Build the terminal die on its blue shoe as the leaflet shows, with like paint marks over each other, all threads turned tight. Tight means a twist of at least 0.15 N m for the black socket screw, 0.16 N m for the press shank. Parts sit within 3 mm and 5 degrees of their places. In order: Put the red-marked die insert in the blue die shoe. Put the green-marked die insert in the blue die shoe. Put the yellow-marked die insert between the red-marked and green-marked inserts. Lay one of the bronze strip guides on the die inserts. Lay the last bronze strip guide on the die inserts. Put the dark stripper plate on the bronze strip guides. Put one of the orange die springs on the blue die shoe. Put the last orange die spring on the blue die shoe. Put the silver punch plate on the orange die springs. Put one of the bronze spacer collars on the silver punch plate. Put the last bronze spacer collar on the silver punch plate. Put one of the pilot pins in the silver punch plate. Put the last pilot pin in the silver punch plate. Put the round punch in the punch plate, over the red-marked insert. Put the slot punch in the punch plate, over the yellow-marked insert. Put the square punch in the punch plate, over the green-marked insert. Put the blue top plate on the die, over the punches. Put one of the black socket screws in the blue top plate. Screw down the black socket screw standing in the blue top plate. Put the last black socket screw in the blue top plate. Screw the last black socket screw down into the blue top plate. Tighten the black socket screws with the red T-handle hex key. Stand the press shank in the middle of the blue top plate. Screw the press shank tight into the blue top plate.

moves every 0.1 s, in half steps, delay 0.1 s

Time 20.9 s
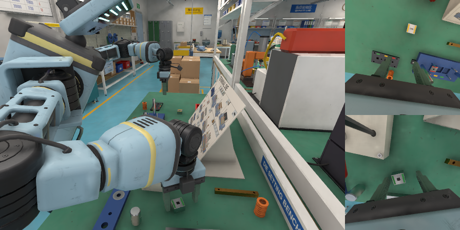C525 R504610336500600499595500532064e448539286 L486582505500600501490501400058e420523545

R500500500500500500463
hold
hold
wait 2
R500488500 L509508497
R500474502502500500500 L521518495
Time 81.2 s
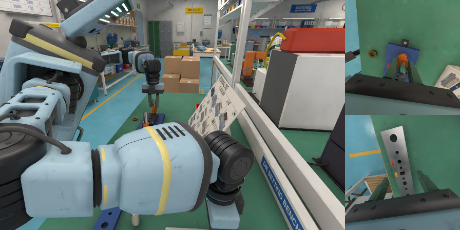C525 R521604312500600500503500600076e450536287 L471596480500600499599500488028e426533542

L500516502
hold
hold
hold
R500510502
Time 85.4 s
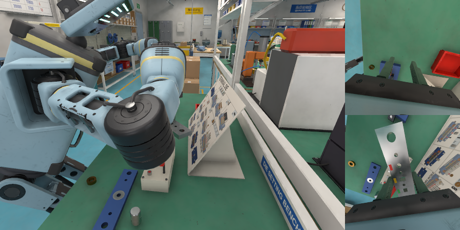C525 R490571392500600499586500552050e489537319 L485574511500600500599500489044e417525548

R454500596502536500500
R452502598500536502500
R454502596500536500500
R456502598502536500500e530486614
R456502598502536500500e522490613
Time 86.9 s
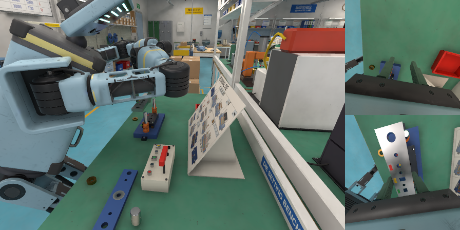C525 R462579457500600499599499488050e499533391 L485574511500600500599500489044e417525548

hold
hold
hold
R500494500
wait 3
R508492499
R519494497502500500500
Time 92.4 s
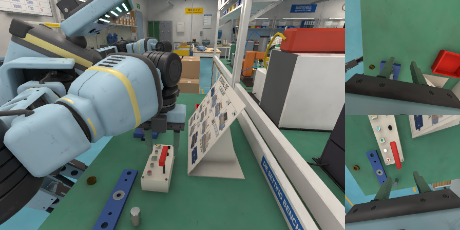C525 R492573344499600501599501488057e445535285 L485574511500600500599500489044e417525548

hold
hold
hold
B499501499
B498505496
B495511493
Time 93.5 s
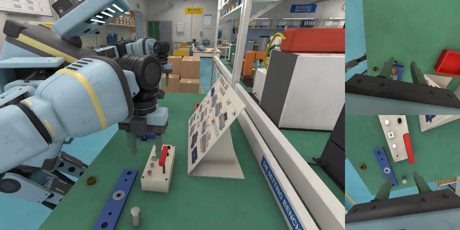C525 R477574346499600501598501482057e425535291 L480574513500600500599500483044e415525555

B483535475
B483537474
B483537473
B483536473
B483535474
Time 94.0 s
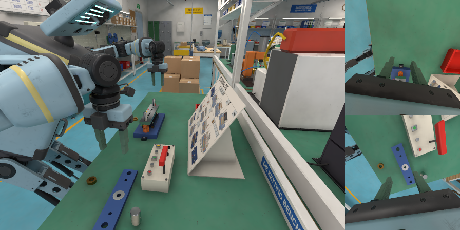C525 R453574351500600500596501472057e397535301 L473574518500600500596500473044e413525565

B484533477
B486530479
B488526481
B490522483
B492518487
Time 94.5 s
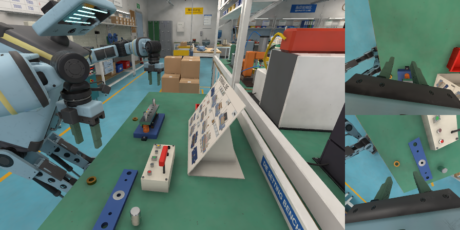C525 R435574357500600500594500465057e375535312 L468574521500600499594500466044e412525574

B494513491
B496507495
hold
hold
hold
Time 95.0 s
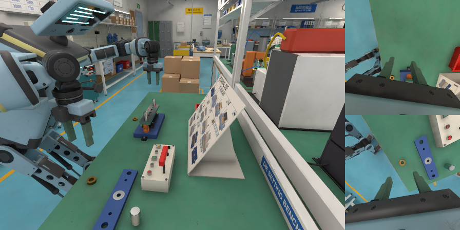C525 R431574359500600501593501463057e370535315 L467574522500600500593500464044e411525576

hold
hold
R500512500
R500528500
R500554500
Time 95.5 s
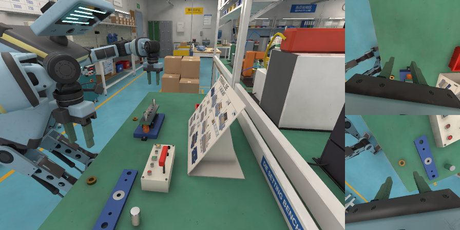C525 R431577359500600500593501463057e370535314 L467574522500600500593500464044e411525576

R500576502
R500588502
R500590502
R500578502
R500562504500500498500
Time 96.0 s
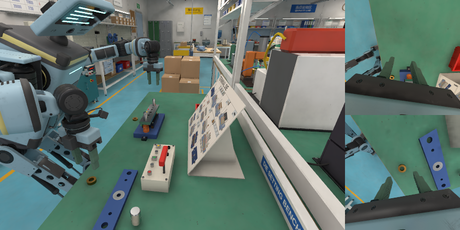C525 R431599359499600500593501463057e369535315 L467574522500600500593500464044e411525576

R500540502
R500524500
R500510500
hold
hold
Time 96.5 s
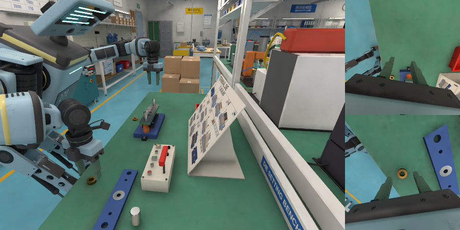C525 R431605359500600500593500463057e370535315 L467574522500600500593500464044e411525576

R500500500
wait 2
R500508500
R500518500
R500526500
R498528500
R498522500
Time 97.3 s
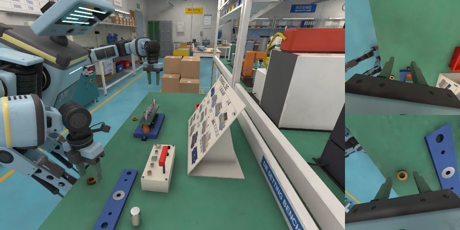C525 R431609359500600500593500463057e372535315 L467574522500600500593500464044e411525576

R500514500
hold
hold
R500500500500500500461
hold
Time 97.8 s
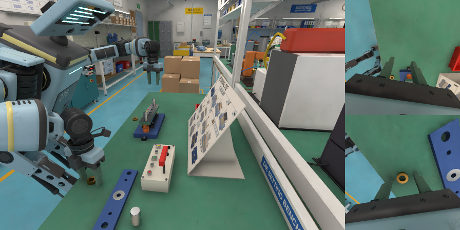C525 R431612359500600500593500463057e372535315 L467574522500600500593500464044e411525576

hold
hold
hold
hold
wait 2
R500490502e496508498
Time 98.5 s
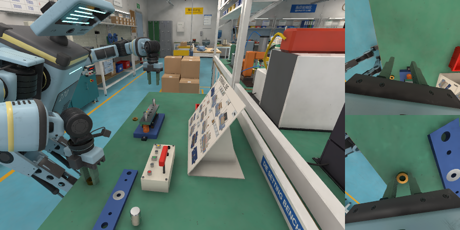C525 R431612359500600500593500463029e372535315 L467574522500600500593500464044e411525576

R503478506
R512464523
R520456542
R530450561498500502500
R536446573
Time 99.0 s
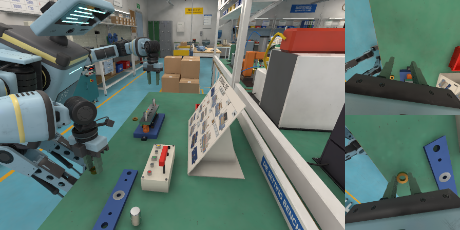C525 R434604366500600500593500463029e376537315 L467574522500600500593500464044e411525576

R538444579
R538448581
R539450583
R541452584
R543456586e598494552
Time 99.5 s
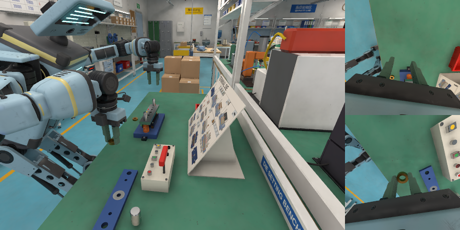C525 R446588390499600499593500463029e407540324 L467574522500600500593500464044e411525576

R543458586e592484559
R541460586
R541464588
R543470590
R543476590
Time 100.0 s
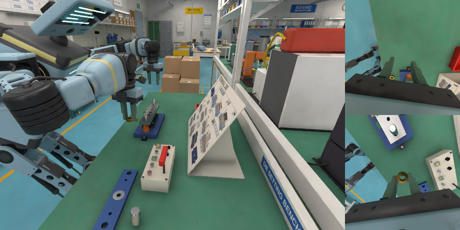C525 R456579411499600499593501463029e426537339 L467574522500600500593500464044e411525576

R541484584
R538492577
R530504561
R523514544
R513518525
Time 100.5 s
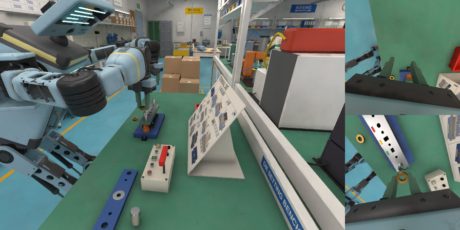C525 R466577431499600499593500463029e441536359 L467574522500600500593500464044e411525576

R505516512
hold
R500502500
hold
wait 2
R496506498e497496494
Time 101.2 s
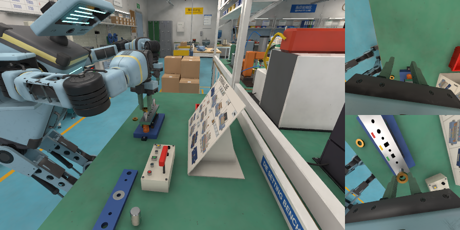C525 R467579433500600500593500463029e442537362 L467574522500600500593500464044e411525576

R494510499502500500500
R496514498
R498518500
R500524500
R500530498
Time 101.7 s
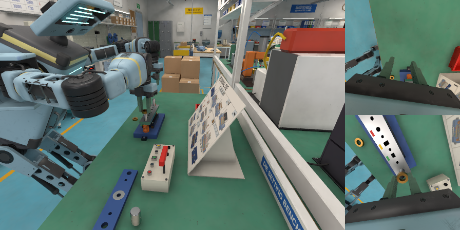C525 R466583433500600501593500463029e442538361 L467574522500600500593500464044e411525576

R500536498
R500536498
R500528498
R500518498
hold
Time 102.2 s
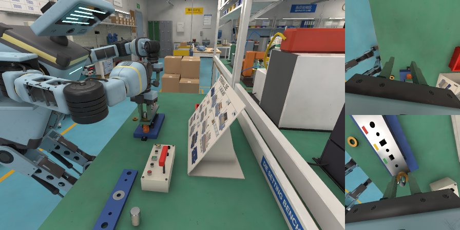C525 R466591433500600501593501463029e442542361 L467574522500600500593500464044e411525576

hold
hold
R500502498500500500510 L495506490500502500512
R500500498500500500508 L490512479
R500490498498500500500 L482522462502506500500
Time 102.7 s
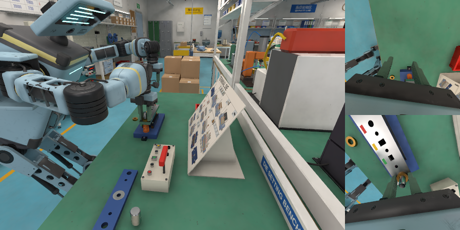C525 R466592433500600501593500463037e441543360 L466576520500600500593500463056e412526575

R500476500 L474532446502510500500
R500460502 L467540431500512500500
R502448500 L462544423500512500500
R503450492 L460548420500512500500
R504462478500498500493 L462548419500514500500
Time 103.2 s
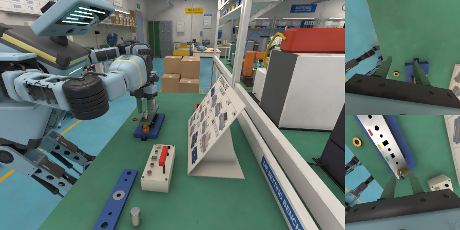C525 R467582433500600500593500463037e442539361 L458585504500600501589500455056e416529570

R509474453500494500500 L461550417498514500500
R515480430500492500500 L462550419498514500500e527518453
R519486414500490500500 L464548425500512500500
R522490403500490500500 L469544435500510500500
R522496401498490500500e456494442 L475538450500508500500
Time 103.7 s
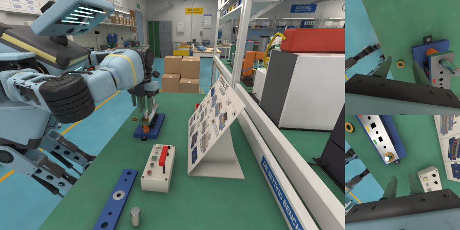C525 R471576413500600500595500470030e434536348 L447599482500600500583500443056e425536555

R522500399498488500500 L480532462500508500500
R522504399500488498500 L488524477
R522512399500490498500 L495518488
R522516401498490500500 L500508496
R522520403498490500500
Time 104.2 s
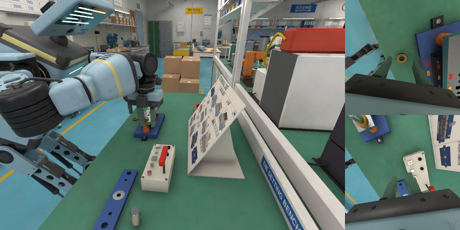C525 R476578389500600500598500479030e424537336 L444605476500600501580500441056e427539550

R519524412500490500500 L500500500
R516528422500490500500
R514526436500492498500
R511524455
R507520473498498500500
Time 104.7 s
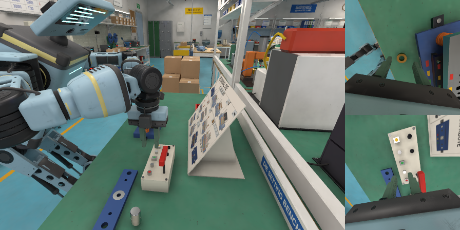C525 R481585367500600500599500488030e414540329 L444605476500600500580500441056e427539550

R503516486
R501508494
hold
hold
hold
L500510502498500500500
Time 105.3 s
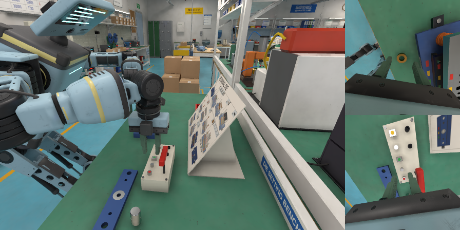C525 R481587365500600499599500488030e414540329 L444605476500600500580500441056e427539550

L498518502
L496526502
L498528500
L500524502
L500514500
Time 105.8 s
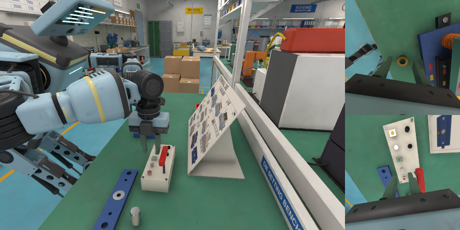C525 R481587365500600499599500488030e414540329 L444610476500600499580500441056e427542551

L500508500
hold
L500500500
L500498500500500500462
hold
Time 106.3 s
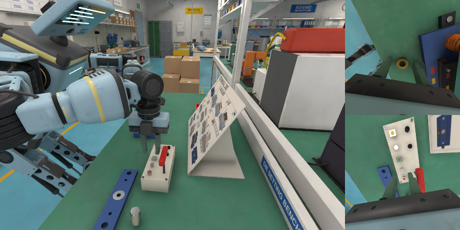C525 R481587365500600499599500488030e414540329 L444612476500600499580500441056e427544551

hold
hold
hold
hold
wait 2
L500488500
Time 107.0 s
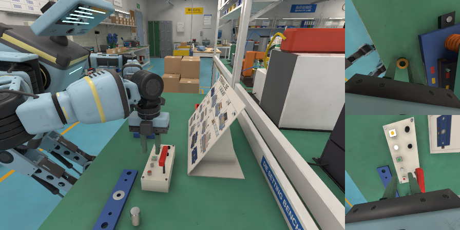C525 R481587365500600499599500488030e414540329 L444612476500600500580500441029e427544551

L500470500
L502444500
L506422501
L516404502e498444502
L528400503e498442498
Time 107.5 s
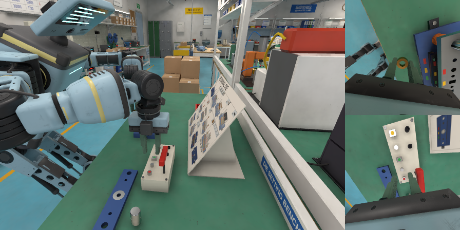C525 R481587365500600499599500488030e414540329 L445598476500600499580500441029e427538552

Re498492498 L547402505e499444488
L561414508e500456484
L573436509e504476479
L579464510e507490473
L573492509
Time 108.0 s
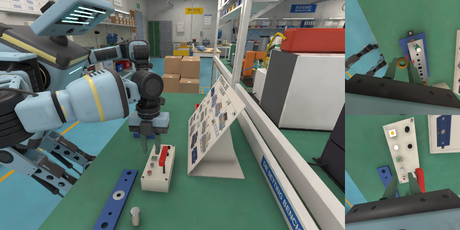C525 R481587365500600499599500488030e414539329 L463576479499600500581501441029e427525547

L557510506
L535522505
L516518502
L506510501
hold
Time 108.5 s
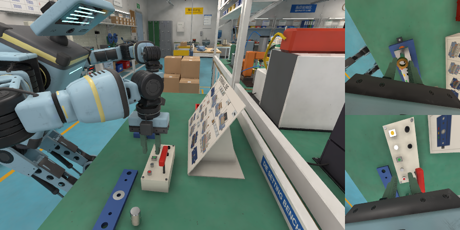C525 R481587365500600499599500488030e414539329 L471579479500600500580500441029e428527544

hold
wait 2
L500506502
L498514504
L498518502
L500518500
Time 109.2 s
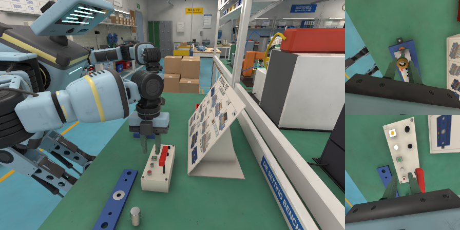C525 R481587365500600499599500488030e414539329 L471582480500600500581500441029e428529545

L500524500
L500530500
L500534500
L500534500
L500528500
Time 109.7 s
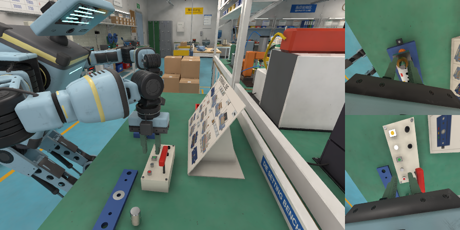C525 R481587365500600499599500488030e414539329 L471590480500600500580500441029e429533545

L500516500
L500506500
hold
hold
R500512502
R500524502502500500500
